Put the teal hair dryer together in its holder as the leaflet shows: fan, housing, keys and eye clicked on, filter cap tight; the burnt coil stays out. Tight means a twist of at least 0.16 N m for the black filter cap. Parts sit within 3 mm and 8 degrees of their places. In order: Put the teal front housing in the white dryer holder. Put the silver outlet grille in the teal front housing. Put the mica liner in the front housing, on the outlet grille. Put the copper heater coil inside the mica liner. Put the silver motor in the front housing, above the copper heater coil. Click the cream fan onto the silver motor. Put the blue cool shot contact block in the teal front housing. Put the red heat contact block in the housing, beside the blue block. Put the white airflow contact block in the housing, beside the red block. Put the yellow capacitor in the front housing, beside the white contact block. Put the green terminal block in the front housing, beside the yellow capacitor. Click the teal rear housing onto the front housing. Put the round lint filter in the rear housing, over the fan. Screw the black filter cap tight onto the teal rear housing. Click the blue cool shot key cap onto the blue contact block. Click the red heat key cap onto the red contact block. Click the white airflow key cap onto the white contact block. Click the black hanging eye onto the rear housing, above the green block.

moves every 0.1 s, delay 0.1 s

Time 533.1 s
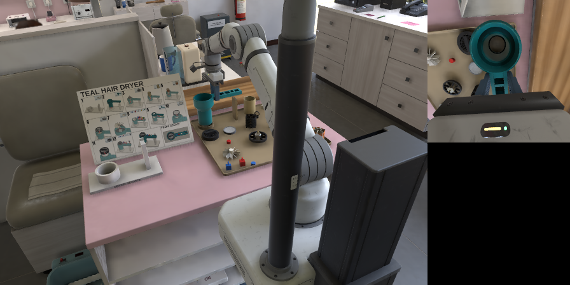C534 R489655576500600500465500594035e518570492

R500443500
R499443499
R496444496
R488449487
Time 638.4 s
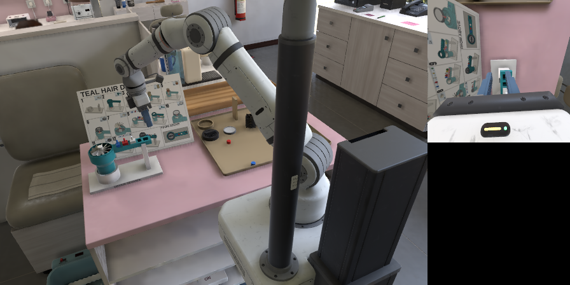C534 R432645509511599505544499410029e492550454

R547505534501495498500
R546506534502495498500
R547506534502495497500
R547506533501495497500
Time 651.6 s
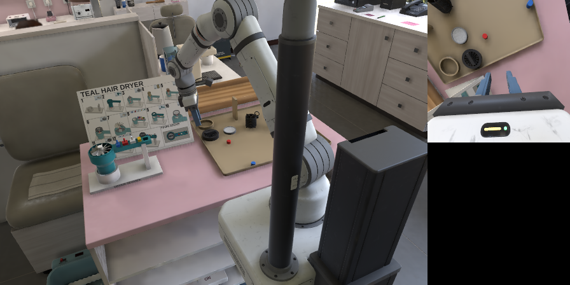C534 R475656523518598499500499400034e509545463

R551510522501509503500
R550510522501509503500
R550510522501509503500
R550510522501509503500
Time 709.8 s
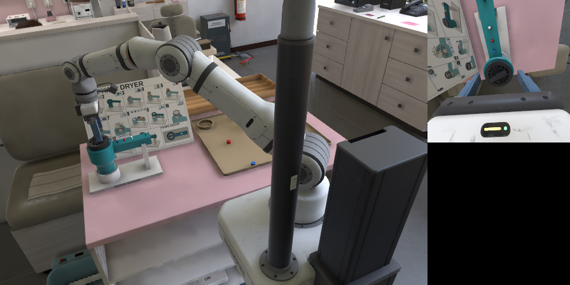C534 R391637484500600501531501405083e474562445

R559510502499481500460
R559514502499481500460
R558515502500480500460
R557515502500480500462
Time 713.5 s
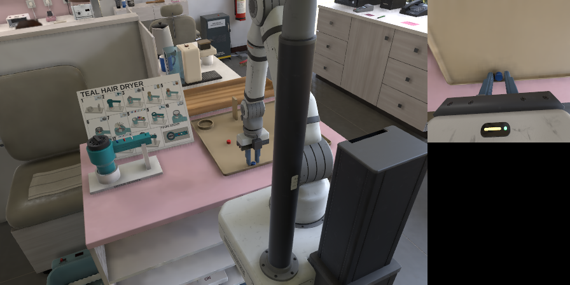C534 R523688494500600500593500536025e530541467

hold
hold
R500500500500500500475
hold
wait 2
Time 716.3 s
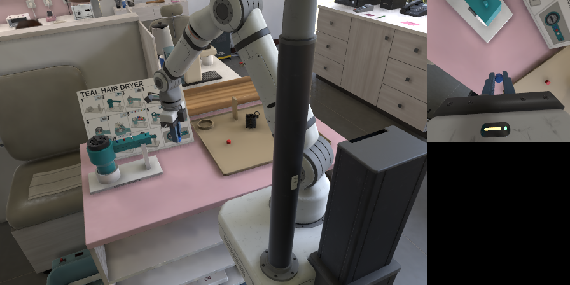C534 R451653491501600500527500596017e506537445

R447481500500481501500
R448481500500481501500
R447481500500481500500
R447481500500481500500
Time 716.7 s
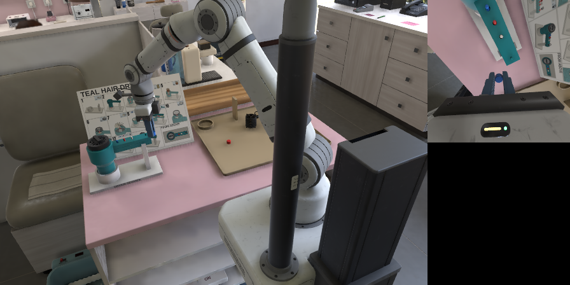C534 R429646490500600500500500600017e497542445

R446485500500481501500
R448491500500481501500
R457502500500485501500
R469512499500490500500
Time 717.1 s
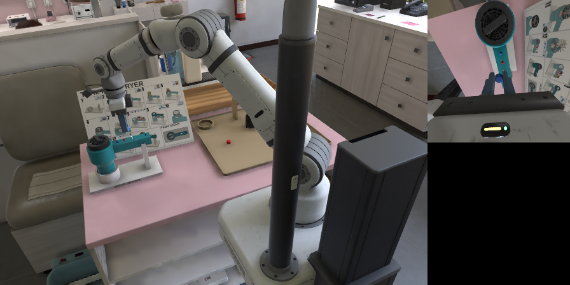C534 R408639489500600500472500596017e484552446

R484515500500495500500
R494512500
R499509500500500501500
R500508500
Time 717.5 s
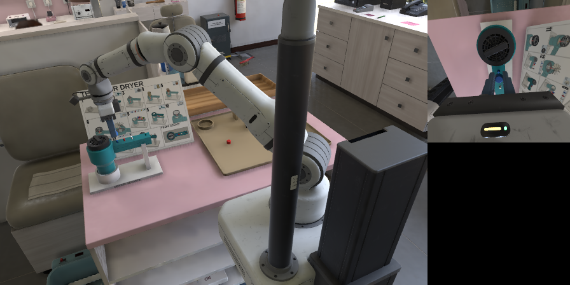C534 R399644489501600500463500593017e478559447

R500505500
hold
hold
hold
hold
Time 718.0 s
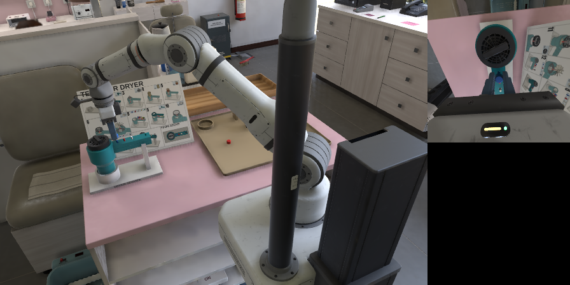C534 R399646489500600500463500593017e477560447

R500503500
R500506499500500499500
R500509499
R500509500
R501507500
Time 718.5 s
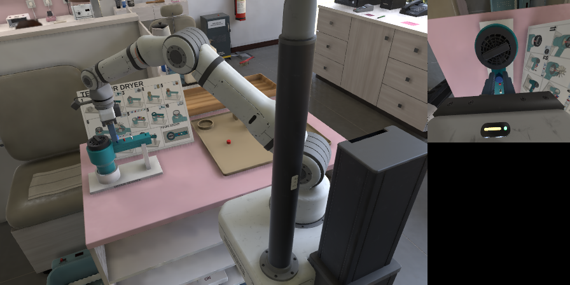C534 R399649488501600500463500593017e476561448

R501506500
hold
hold
hold
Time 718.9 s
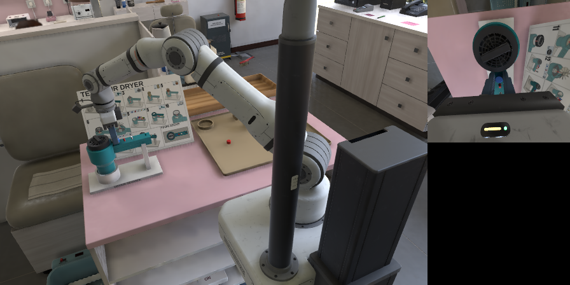C534 R399651488501600500463500593017e476561448

R500503500
R500506500
R500509500
R500511500
R500511500
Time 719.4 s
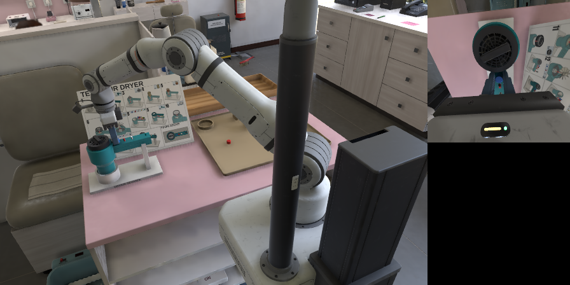C534 R399651488501600500463500593017e476562448

hold
hold
R500506500
R500501500500500500510
R500500500500500500509
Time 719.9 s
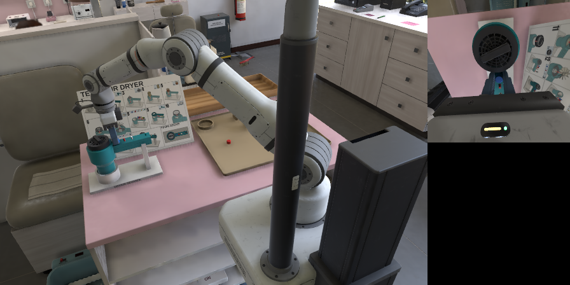C534 R399651488501600501464500593017e476562448

hold
hold
R500498500
R501490499
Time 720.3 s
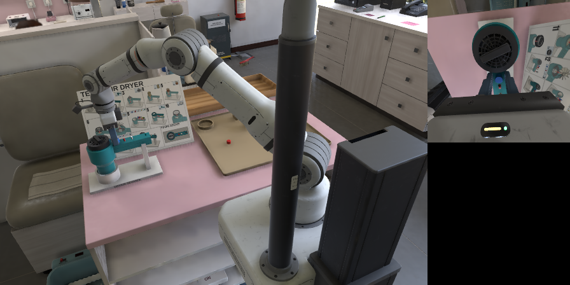C534 R399652488501600501464500593026e476561448

R502479500
R509466503500502500500
R520462508500503500500
R535475514500504500500
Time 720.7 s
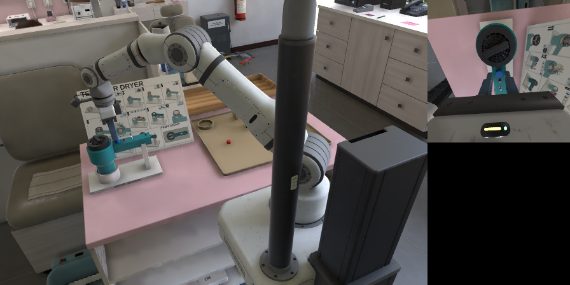C534 R400644489501600501464500593026e478558447

R548494518499505500506
R553510521499506500500
R553517521500506500500
R552521519500505499500
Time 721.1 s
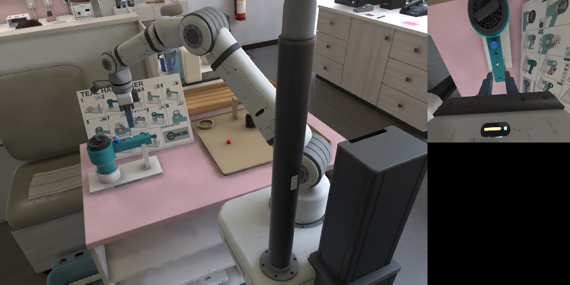C534 R417639497500600500471500596029e490549449

R551522519500505499500
R551522520500506500500
R551522520500506500500
R551521519500505500500
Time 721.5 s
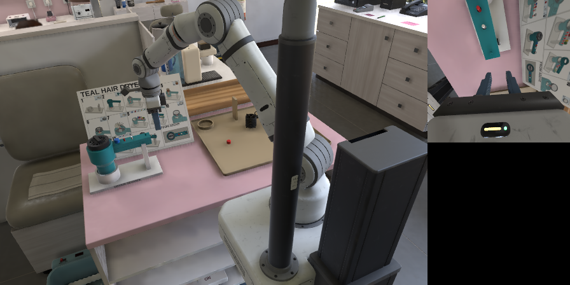C534 R441649507500600500480500598032e501544454

R551522519500505500500
R552522520501506500500
R552522520501506499500
R551521520500505499500
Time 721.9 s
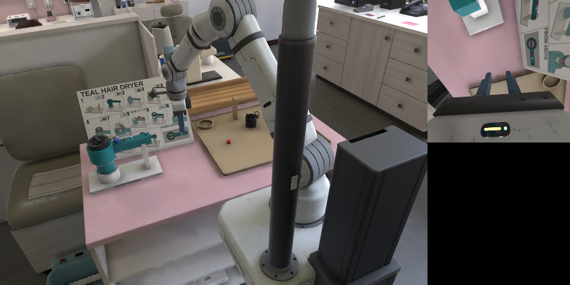C534 R462659516500600500487500599032e509543460

R550522520500505500500
R551522519500506500500
R551522519500506500500
R550521519500505500500
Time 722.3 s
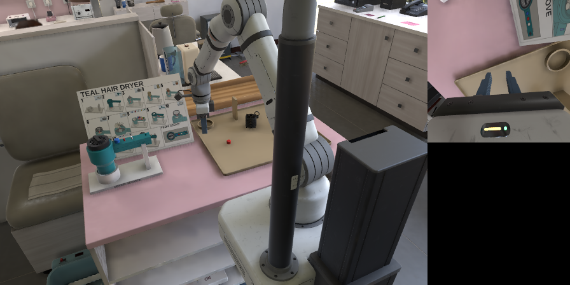C534 R480667524500600500494500600032e514545466

R547521518500505500500
R536520513
R524517509501502499500
R512513505
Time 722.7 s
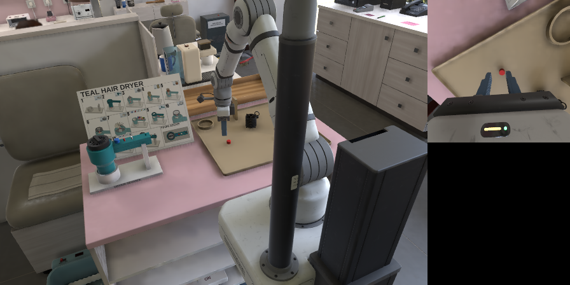C534 R498675532499600499501501600032e522548474

R505509502
hold
R500501500
R500500500
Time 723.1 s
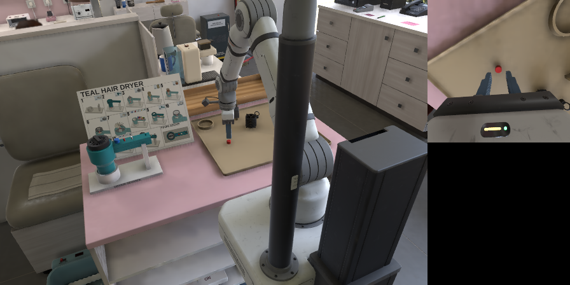C534 R501680533500600500501500600032e522550476

hold
hold
R499506499
R499512499
R499518500
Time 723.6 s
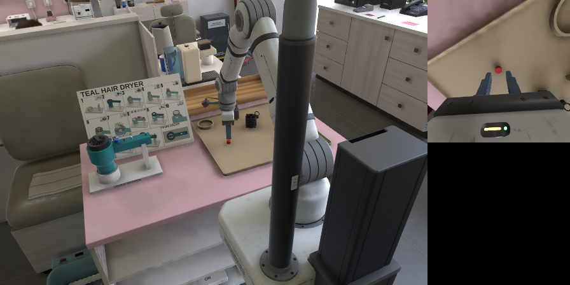C534 R501681533500600500502500600032e522551477

R499518500
R499515500
R500508500
R500503500
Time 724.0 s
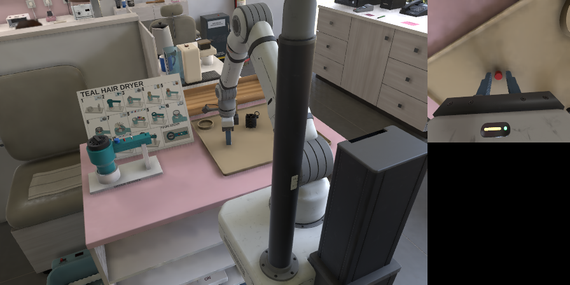C534 R501688533500600500501500600032e520555481

hold
R500500500500500500468
R500500500
hold
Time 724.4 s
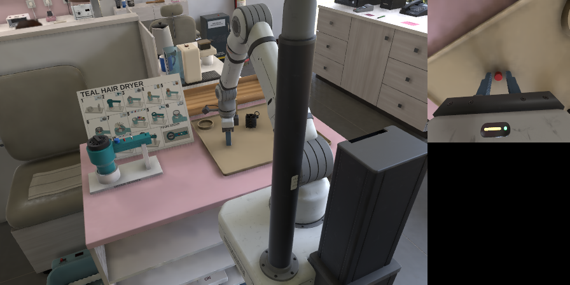C534 R501688533500600500501500600026e520555481

hold
hold
hold
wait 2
R499491499
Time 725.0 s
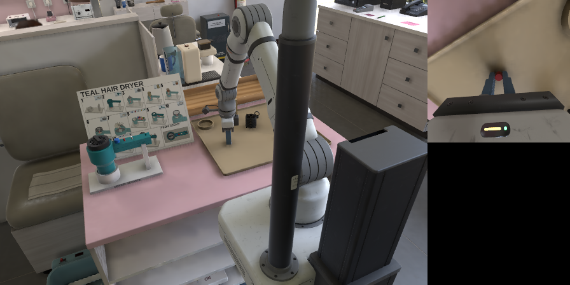C534 R501688533500600500501500600017e520556481

R495480498
R482471492500497500500
R468467487500495500500
R457469483500494500500
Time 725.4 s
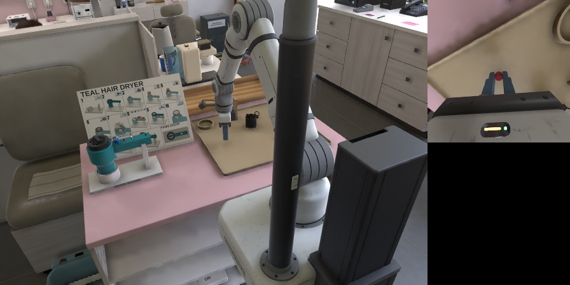C534 R496680531500600500499500600017e520551477

R452472482500495500500
R451475481499495500500
R450475480499494500500
R451475480500494501500
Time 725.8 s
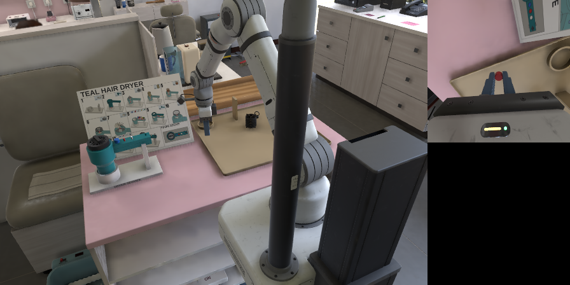C534 R477668523501600500491500600017e513546467

R451474481500494501500
R451474481499494500500
R450475481499495500500
R450475480500495500500
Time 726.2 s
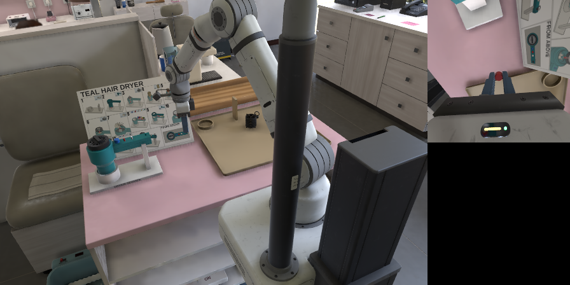C534 R457658514501600500483500598017e506544459

R451475480500494501500
R451475480500494501500
R451475481500494500500
R450475481500494500500
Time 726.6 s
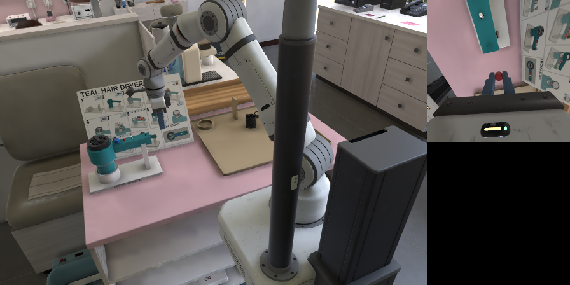C534 R437647505500600500475500597017e500544452

R450477481500495500500
R449481480499495501500
R450489480499495501500
R459503484500495500500
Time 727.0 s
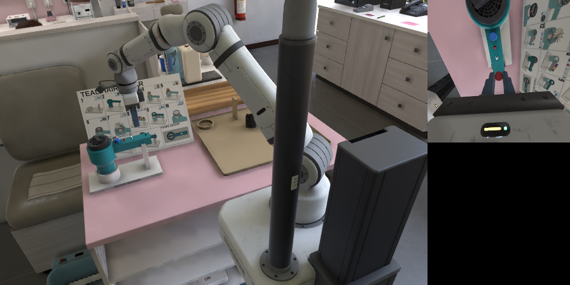C534 R416638496500600500468500595017e491548448

R471515489500496500500
R484518494
R494513498
R500509499
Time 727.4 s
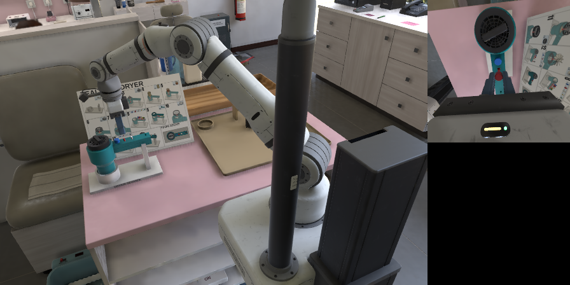C534 R405644491500600500463501593017e482555448

R501508500
R500505500
R500502500
hold
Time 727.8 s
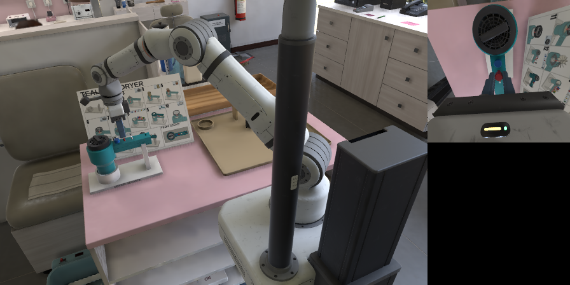C534 R406646491500600500463500593017e481556448

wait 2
R500503500
R501506500
R501508500
R500508500
